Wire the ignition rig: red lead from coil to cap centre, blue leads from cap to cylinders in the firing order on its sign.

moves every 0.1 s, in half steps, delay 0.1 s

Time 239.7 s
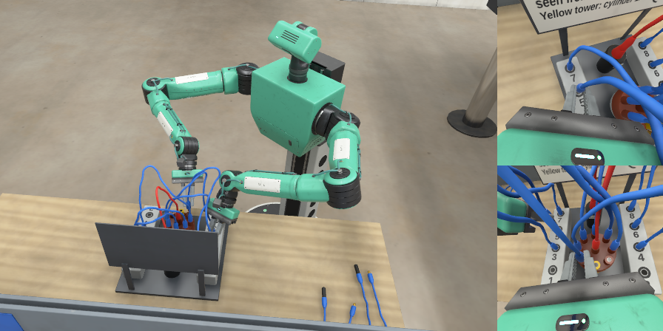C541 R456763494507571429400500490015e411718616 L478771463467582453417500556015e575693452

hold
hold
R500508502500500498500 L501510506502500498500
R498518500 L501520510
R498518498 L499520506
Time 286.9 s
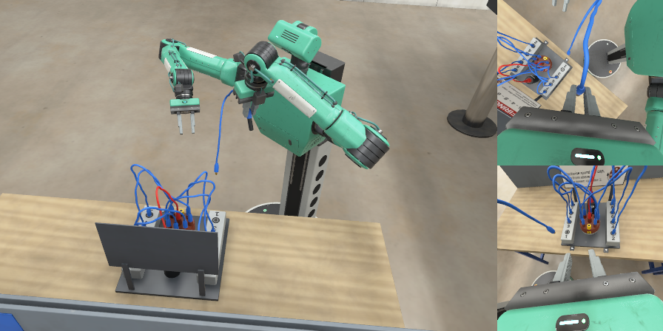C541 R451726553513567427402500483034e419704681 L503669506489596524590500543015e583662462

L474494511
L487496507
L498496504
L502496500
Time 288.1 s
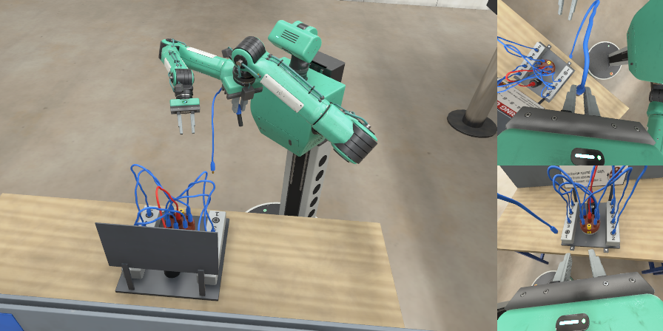C541 R451726553513567427402500483034e419704681 L498668507489596524590500543015e579661464

L504500500
hold
hold
hold
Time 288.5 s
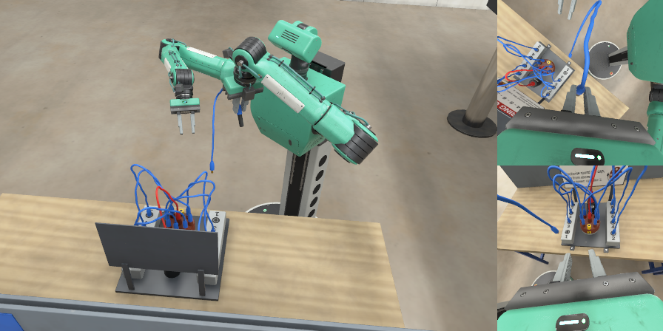C541 R451726553513567427402500483034e419704681 L499668507489596524590500543015e580661463

hold
hold
hold
hold
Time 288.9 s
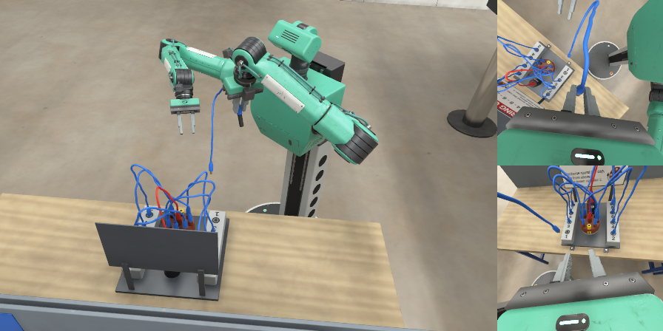C541 R451726553513567427402500483034e419704681 L499668507489596524590500543015e580661463

hold
hold
R510504481498488504500
R519512460493476507500
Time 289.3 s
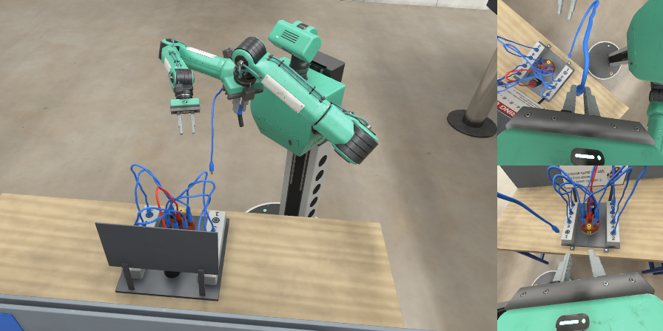C541 R451726553513567427402500483034e419704681 L499668507489596524590500543015e580661463

R537528440489462509500
R556542432487452510500
R568552436485452510500
R571554448485458508500e479526425
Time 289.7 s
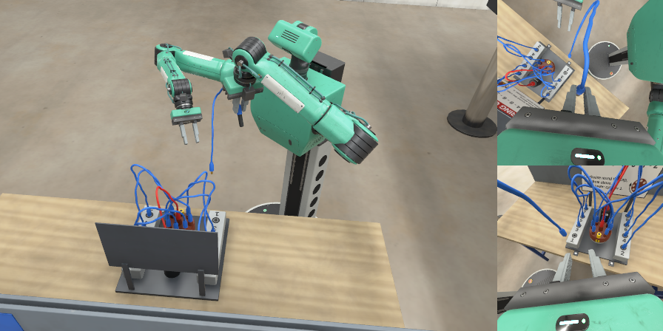C541 R458731542527564428409492459034e414706669 L499668507489597524590500543015e580661463

R561544465487466505500
R545532477492476503500
R526516489496488502500
hold
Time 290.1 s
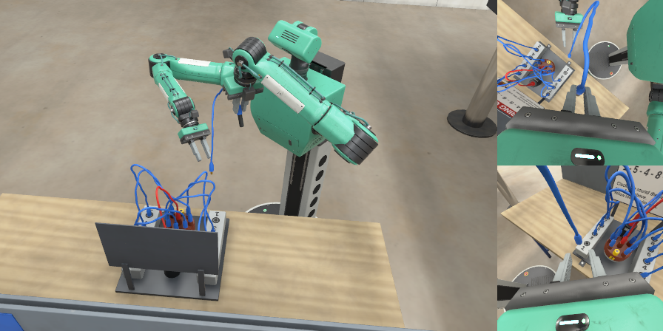C541 R470741533543559431423484438034e410711656 L499668507489596524590500543015e580661463

hold
hold
R502498500
hold
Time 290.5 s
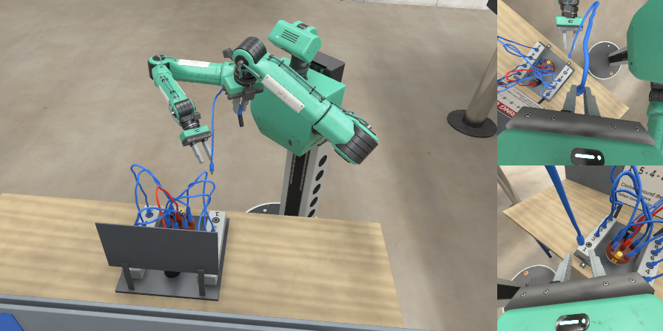C541 R471742533544559432424483437034e410712655 L499668507489596524590500543015e580661463

R504498497
hold
hold
hold
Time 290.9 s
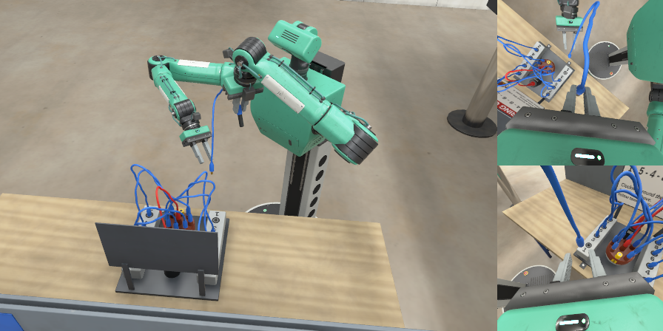C541 R471741532544559432424483437034e410712654 L499668507489596524590500543015e580661463

R506498497
R509498491500500498500
R514500482
R517502478500500498500
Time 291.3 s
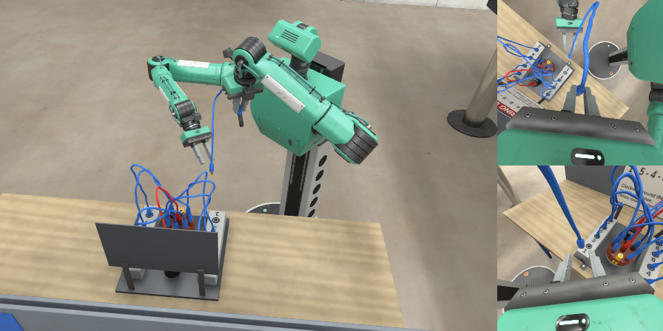C541 R472741530544558432424484437034e410712652 L499668507489596524590500543015e580661463

R521502476500498498500
R519502476500498496500
R516500482
R512500487e499494478
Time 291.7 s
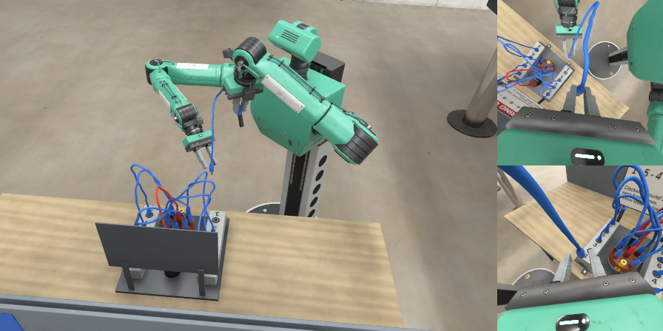C541 R475742525546558433424486436034e409713646 L499668507489596524590500543015e580661463

hold
hold
hold
hold
hold
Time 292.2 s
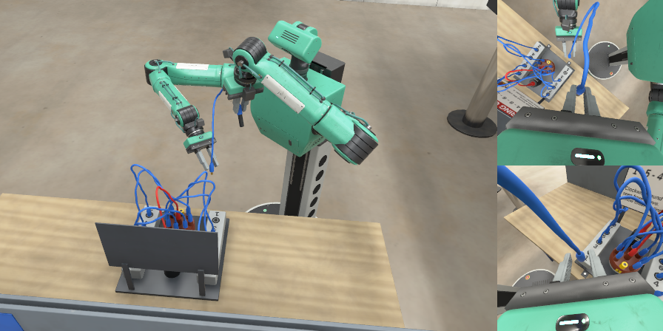C541 R476742524546558432424486436034e409712644 L499668507489596524590500543015e580661463

hold
hold
R504498502
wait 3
R502500500500500500466
hold
hold
